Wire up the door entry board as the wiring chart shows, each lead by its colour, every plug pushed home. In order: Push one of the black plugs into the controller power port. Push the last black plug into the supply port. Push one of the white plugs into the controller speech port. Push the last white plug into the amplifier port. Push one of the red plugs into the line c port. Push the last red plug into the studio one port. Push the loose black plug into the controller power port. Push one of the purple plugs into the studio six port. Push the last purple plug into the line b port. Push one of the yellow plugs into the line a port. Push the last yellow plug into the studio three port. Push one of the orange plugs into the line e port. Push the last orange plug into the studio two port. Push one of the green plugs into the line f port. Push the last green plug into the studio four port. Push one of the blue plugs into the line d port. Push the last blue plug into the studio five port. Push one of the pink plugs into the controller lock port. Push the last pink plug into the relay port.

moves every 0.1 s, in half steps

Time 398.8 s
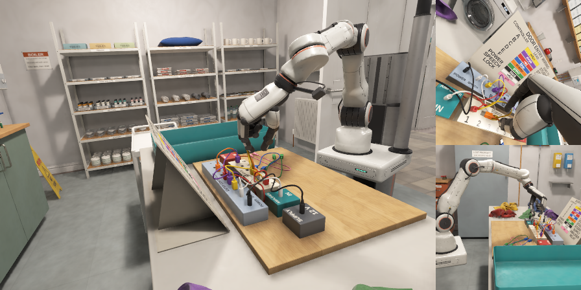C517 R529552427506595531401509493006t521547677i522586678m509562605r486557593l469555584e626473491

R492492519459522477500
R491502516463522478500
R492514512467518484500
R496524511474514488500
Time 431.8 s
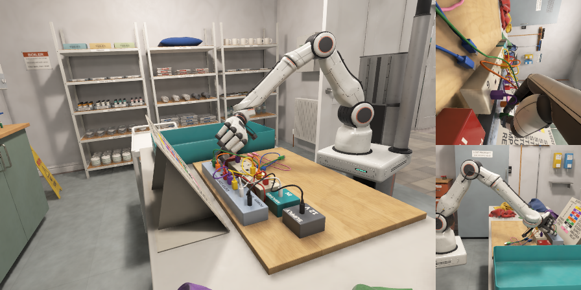C517 R496572456430560463531479407000t519552676i523580679m509564589r485561580l468559573e609475520

hold
R498514499
R498516499499500498500
R500518500497500497500
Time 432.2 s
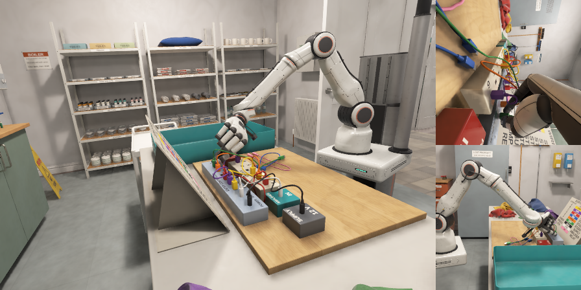C517 R496572456430560463531479407000t519552676i523580679m509564589r485561580l468559573e609475520

R498520501497500497500
R498522501
R498518499
R498518499
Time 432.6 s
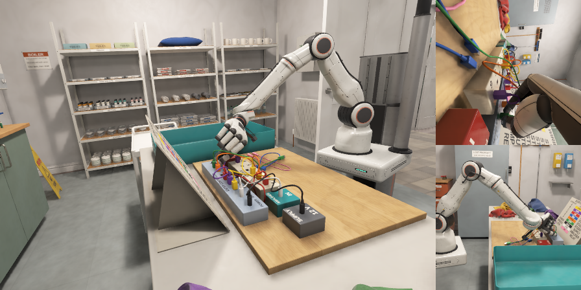C517 R496574456430560461531477408000t518553676i523580679m509564589r485561580l468559573e607476520

hold
hold
R498512499
R500506500
R499500502
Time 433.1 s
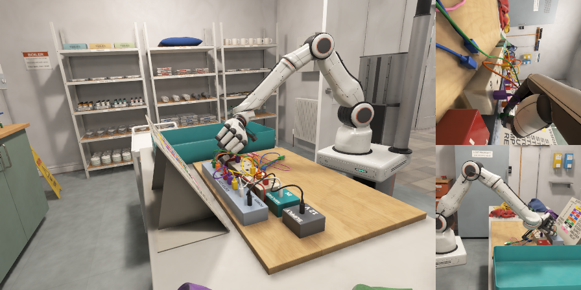C517 R496574456430560461531477408000t518553676i523580679m509564589r485561580l468559573e608476520

R499498502
R499498502
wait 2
Rt507534486i507464483m500500501r500500501
Rt505519494i503480492m500500503r500499502l501500503
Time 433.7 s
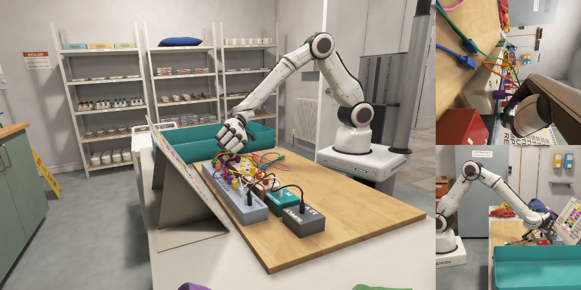C517 R496574456431561461531477408000t518553676i523580679m509564590r485560580l468559573e608475520

Rt503501499i500499498m500498509r500497509l502496507
Rt503494501i499505499m500498514r500498507l502495508
Rt504493501i500505499l501498508
Rt503494501i500504500m499500507r500500503
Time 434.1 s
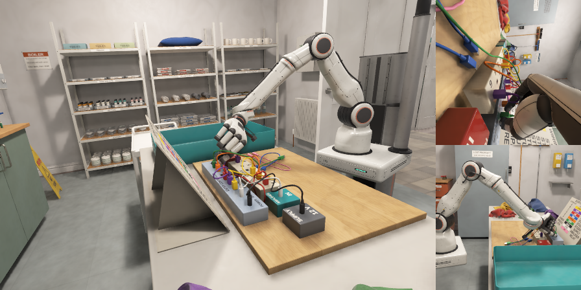C517 R496574457431561461531477408005t521548676i522586678m509562604r486558588l470555583e608476520

Rm499500504r500500503l501500502
R502498501i499500500r500500503l501500501
R506494502m500501502r500500503
R515486507i500499500m500501501
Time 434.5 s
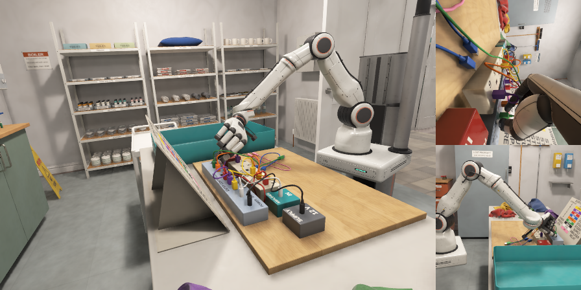C517 R496573457431561461531477408007t522545677i522587678m509562607r486558592l470555584e608475520

R523476513t501500500r500499502
R532468518t499501500m500500499
R534466519
R536466517t499501500
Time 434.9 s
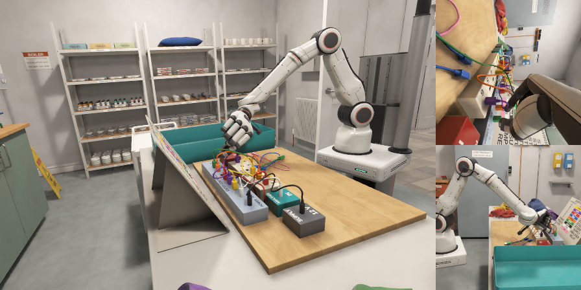C517 R503566461430560461531477408007t521546677i522586678m509562606r486557594l470555584e615471522

R531472516m500500499
R521478513
R512488508
hold
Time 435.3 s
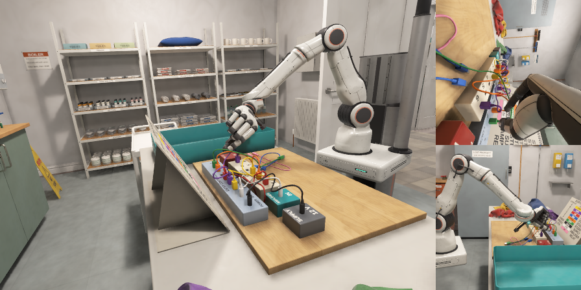C517 R507563463430561462531477408006t521546677i522586678m509562606r486557594l470555584e622468523

hold
hold
hold
R508490502499494496500
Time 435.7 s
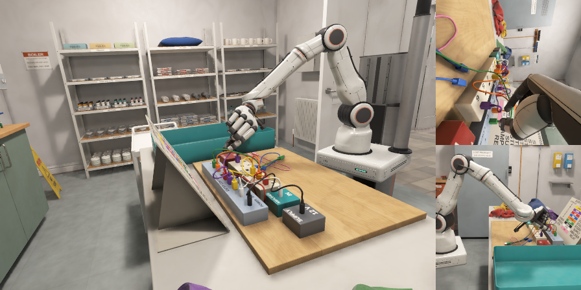C517 R507563463431561461531477408006t521546677i522586678m509562606r486557594l470555584e622468523

R515482505501488490500
R520478510503486482500
R524480516505482476500
R531482522509480469500
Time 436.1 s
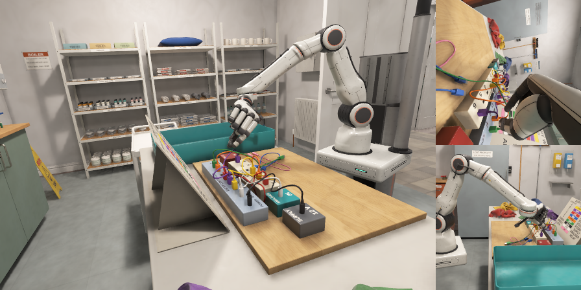C517 R513559465446571455539474412006t521546677i522586678m509562606r486557594l470555584e621468524

R539484524513480464500
R542488526516480461500
R541492529521480458500
R541496529524480457500
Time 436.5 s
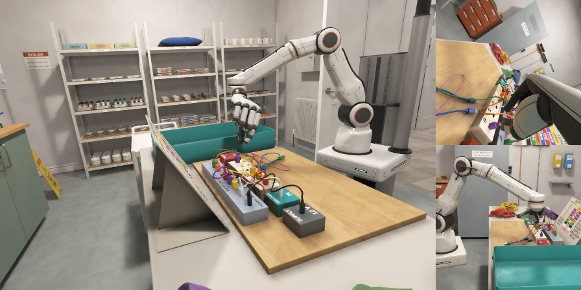C517 R523557471476588460544473414006t521546677i522586678m509562606r486557594l470555584e617470524

R542500527526482458500
R544504526530484457500
R545506524532484457500
R543508524533484460500
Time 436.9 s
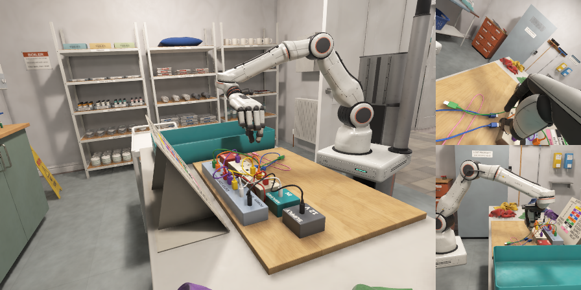C517 R534559477509597479547478415006t521546677i522586678m509562606r486557594l470555584e608475522

R541512523533484460500
R543516524535484461500
R541518523537484461500
R539520522538484466500
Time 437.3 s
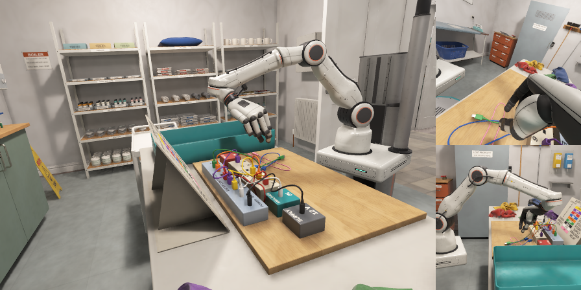C517 R545562484537593507552486416006t521546677i522586678m509562606r486557594l470555584e599482518

R536526519537484469500
R531532516533488475500
R527538515527490481500
R522538511516492488500
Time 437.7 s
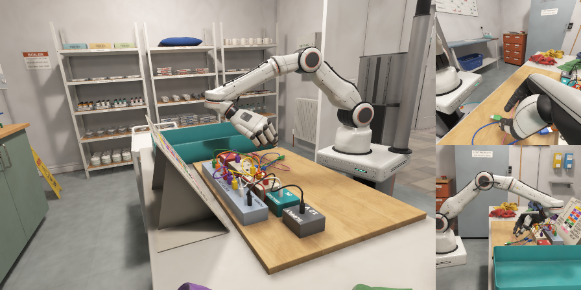C517 R552569489550581531558495419006t521546677i522586678m509562606r486557594l470555584e593488513

R516536509509496492500
R509530505503498497500
R505520504
R504508501
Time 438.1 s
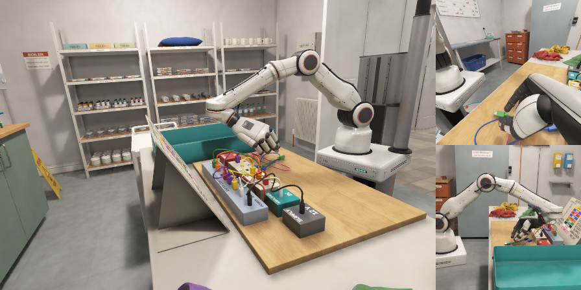C517 R553575490552579534559496419006t521546677i522586678m509562606r486557594l470555584e591491511

R502502501
hold
R502498501
R504498501502500501500t500498500i499502500
R510502501
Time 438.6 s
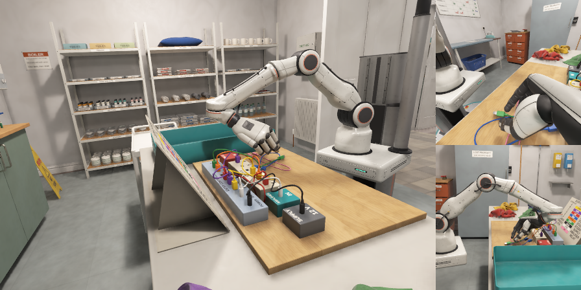C517 R553575490551579534559496419006t521546677i522586678m509562606r486557594l470555584e591491511

R517508499500498500500
R526512497
R531514495500498500500
R526516497
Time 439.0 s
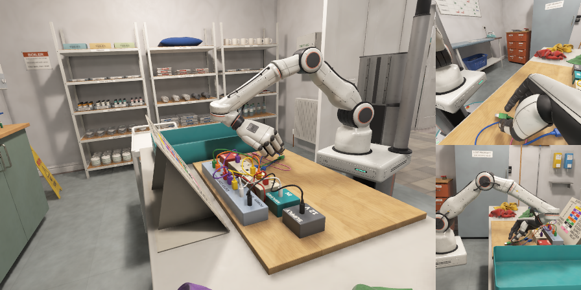C517 R558578489551579535560496420009t521544677i522587678m509562606r486557594l470555584e593488511

R517520499499498502500
R509518499
R504516499
R502514501
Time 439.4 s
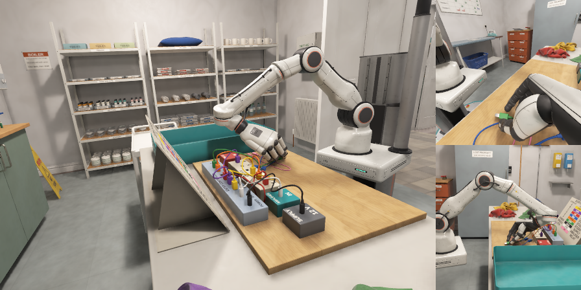C517 R561583489550579535561497421009t521544677i522587678m509562606r486557594l470555584e594488510

R502510501
R502504501500500500500
hold
Rt499500500
Rt499503500i500498500
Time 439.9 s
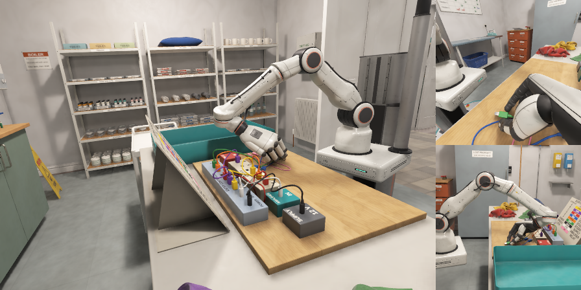C517 R560584489550579536561497421008t522545677i522587678m509562606r486557594l470555584e593489510

Rt499505500i500496500
Rt499506500i500496500
Rt499507499i500495500
Rt499507499i501495500
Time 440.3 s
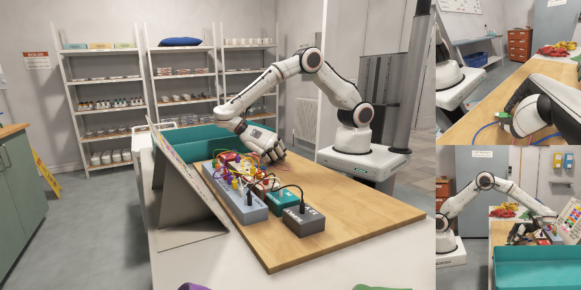C517 R560584489550579536561497421004t522548677i522583678m509562606r486557594l470555584e593489510

Rt499503499i500499500
Rt499510497i501493497m500500498r500500498l500500499
Rt500516495i502486495m500499495r500500496l501500496
Rt500521493i503482493r500500496
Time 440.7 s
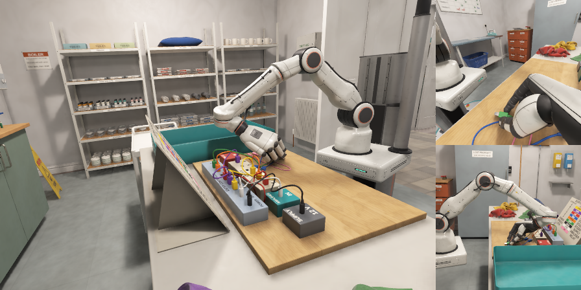C517 R560584489550579536561497421001t523549677i523582678m509562603r486557592l470555583e593489510

Rm500500495r500500496l501501496
Rm500500495r500500496l501501496
Rr500501496
R502498501m500500496r500501496l500501497
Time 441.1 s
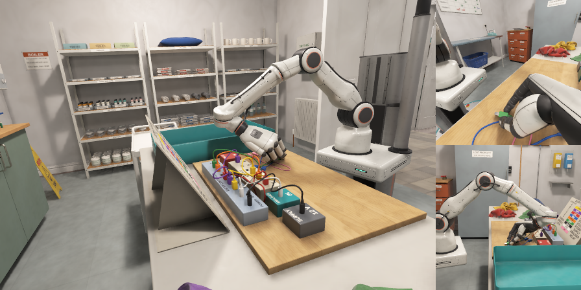C517 R560584489550579536561497421000t523550677i523581678m509562597r486557586l470556578e593489510

R502490501m500500496r500501496l500501497
R502482501t500516495i502485495m500500496r500501496l500501497
R502472501t500511497i501491497m500500496r500501497l500501497
R502468501t500509498i501493498m500500496r499501497l500501498
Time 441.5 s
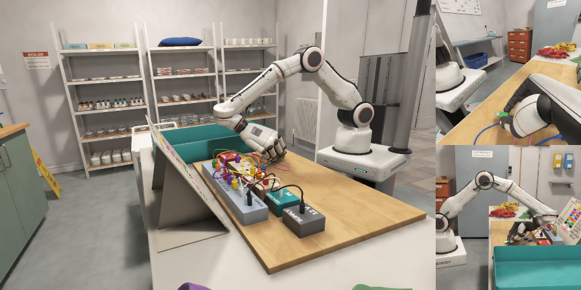C517 R561581489550579535561497421001t522550677i523582678m509562593r486558582l470558574e594488510

R502470501m500501497r499502498l500501499
R502480501t501510497i502491497m500502498l500501499
R501490502t500509497i501491497r500502499
Rr500502499
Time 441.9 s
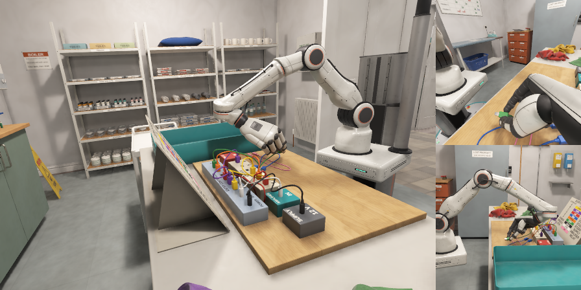C517 R561576489550579535561497421002t522550677i523582678m509564589r486560580l469559572e596486511

hold
Rt501509498
R502496501
R499486498496500501500
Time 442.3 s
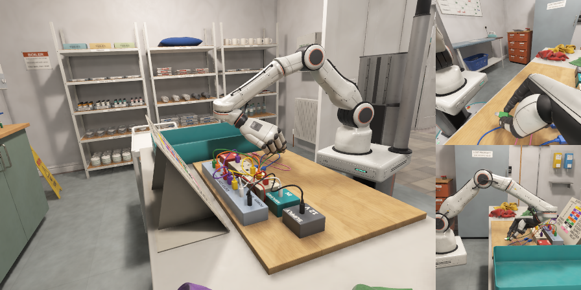C517 R561576489551579535561497421002t522550677i522582678m509564589r486561579l469559572e596486511

R494472492491498503500
R487462488485494508500t501510497
R479456479476490509500t500509497
R471452472467486513500t501511497i502490497
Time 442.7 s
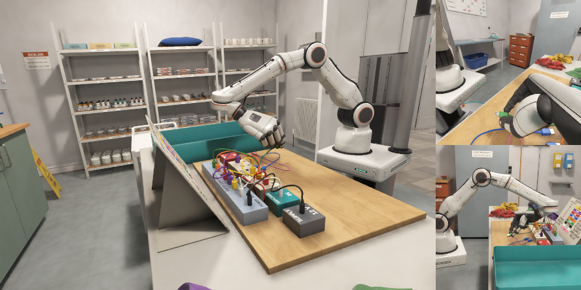C517 R557569485545585527565490424002t522550677i522582678m509564589r486561579l469559572e598484511

R466452467459482517500t501513496i502488496
R461456463454480519500t501514495i502486495
R460462460452480519500t501516495i502484494
R458468460452480519500t501518495i503482494
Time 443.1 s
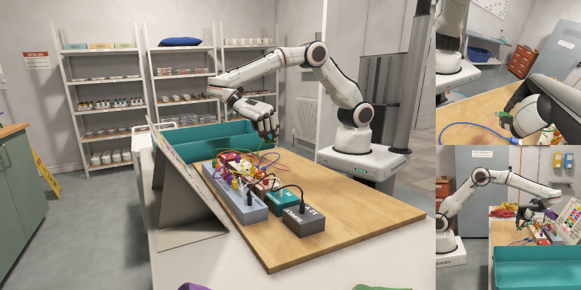C517 R548559476529596502577478440001t522550676i523582678m509564589r486561579l469559572e598484512

R456472459452478521500t501519494
R458480460452478521500
R456486459452480521500i503481493
R456492459452480521500
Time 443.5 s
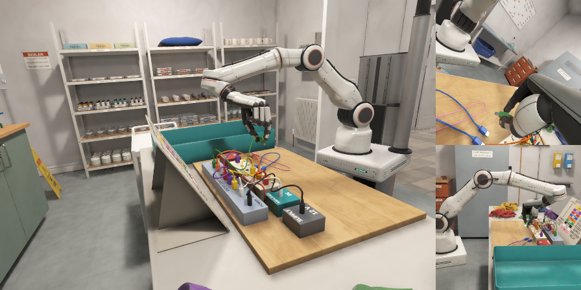C517 R537554465516594471589473463001t522551677i522582678m509564589r486561579l469559572e595487512

R457498457449480522500
R456504459451480523500
R455508461454482521500
R459514462456484520500
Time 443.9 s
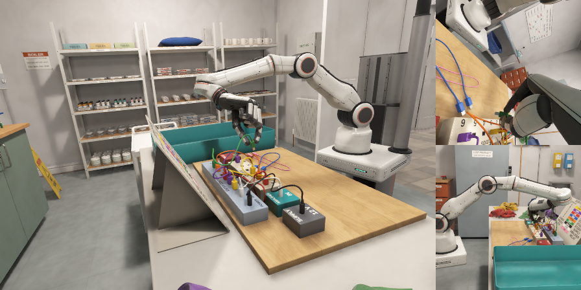C517 R526554454509579440597479487001t522551677i523582678m509564589r486561579l469559572e588495512

R464522466461486519500
R472528475468490515500
R481534481478494512500
R490534491487498509500
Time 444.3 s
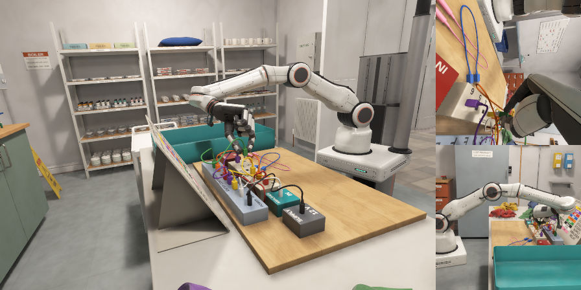C517 R519560447507563423599489500001t522551677i523582678m509564589r486561579l469559572e582503511

R497534495494500505500
R500526500498500501500
R502516501t501517495i503484495
R502506501t500515495i502486495
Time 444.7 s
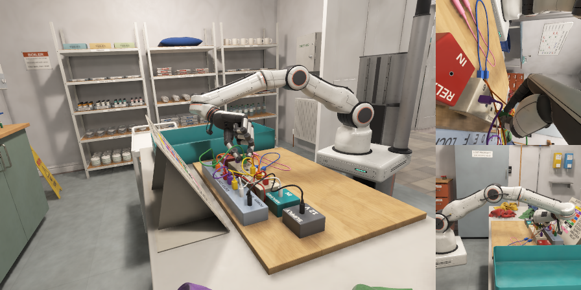C517 R519565446506561421600490501001t522551677i523582678m509564589r486561579l469559572e581505511

R502500501t500509497i501491497m500500499
hold
hold
hold
hold
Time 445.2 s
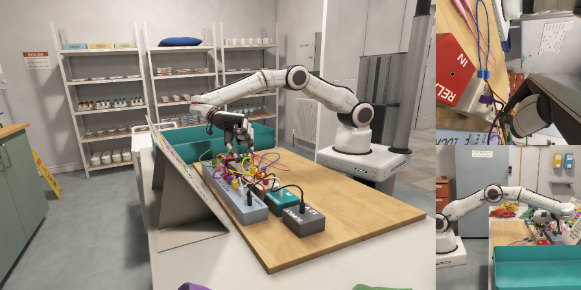C517 R519566446506561421600490500002t522550677i522582678m509564588r486561579l469559572e581505511

R508502502
R513504504498498501500
R515508505496498501500
R511510504496500501500
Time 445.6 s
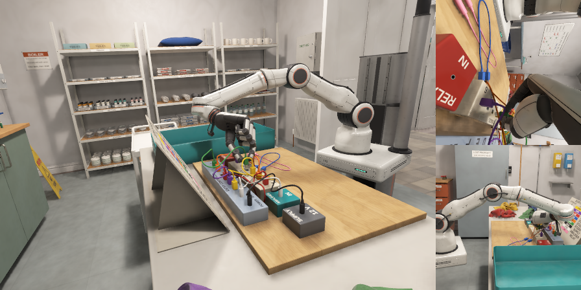C517 R521567447506560420600491501002t522550677i522582678m509564588r486561579l469559572e582503512

R508506502
hold
R501498502500498500500
hold
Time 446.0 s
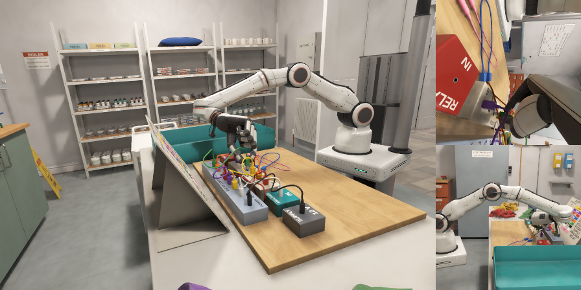C517 R521568447506559419600491502002t522550677i522582678m509564588r486561579l469559572e582503512

hold
R502502499
R502504501499500498500
R502506501499498498500
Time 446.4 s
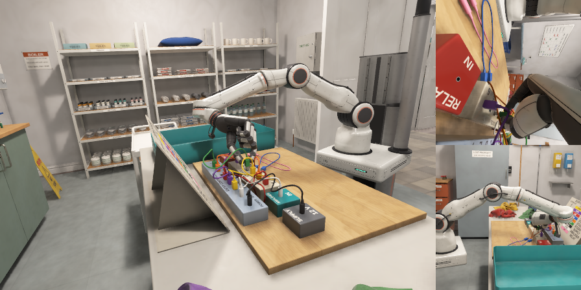C517 R521569447507558419600490502002t522550677i522582678m509564588r486561579l469559572e581504512

R501508502
R502508501
R502506501
Rt501511497i502490497
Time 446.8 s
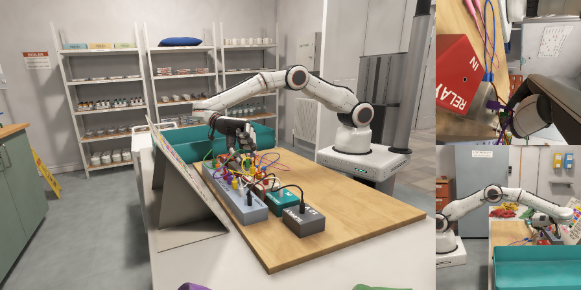C517 R521570447508558419599490503001t521550676i522582678m509564588r486561579l469559572e581505512

R502504499t501513497i502488497m500500501
Rt502515496i502486496
Rt502516495i502484494
Rt503519494i503480493
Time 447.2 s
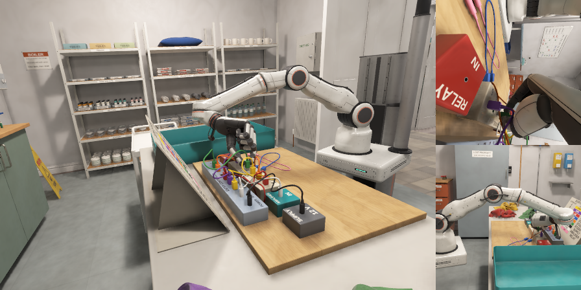C517 R521571447508558419599490503001t520552676i522582679m509564589r486561579l469559572e581505512

R502504501500498500500t503520494
R500506500500494500500
R501508498500494500500
R501510496500494500500
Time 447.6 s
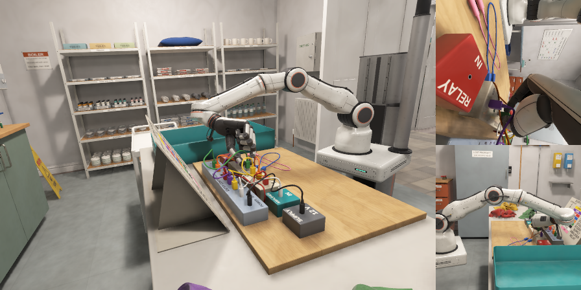C517 R521571447510558419599490506000t519553676i522583679m509564589r486561579l469559572e579507511

R501508498
hold
R502504499500498500500
hold
